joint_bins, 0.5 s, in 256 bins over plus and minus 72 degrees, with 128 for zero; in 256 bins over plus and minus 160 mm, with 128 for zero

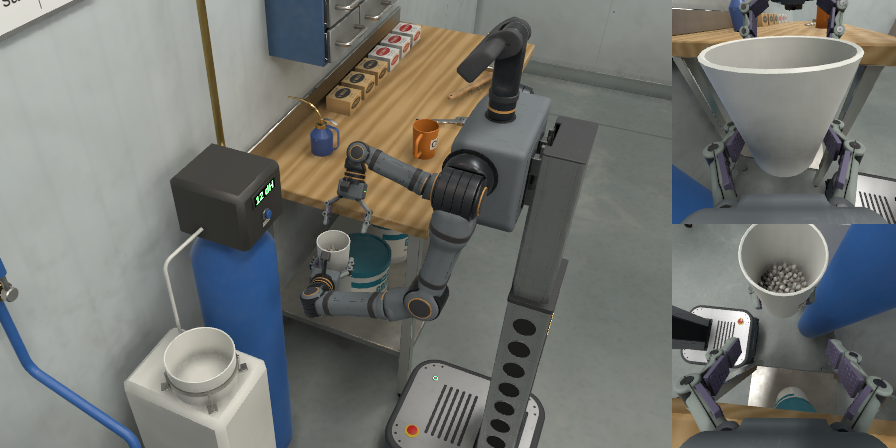R joints 10 -8 94 28 -104 93, 459 -42 873, -5 57 -82, 100 9 0, 106. L joints 2 5 69 87 -77 73, 451 40 821, 20 -96 -21, -98 -21 0, 82. Torso joints 777. Camera -183 1319 2135, 34 -69 -64, -90 -43 -1

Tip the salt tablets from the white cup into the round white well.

128 128 128 128 128 128 255 117 161 136 166 139 129 164 128
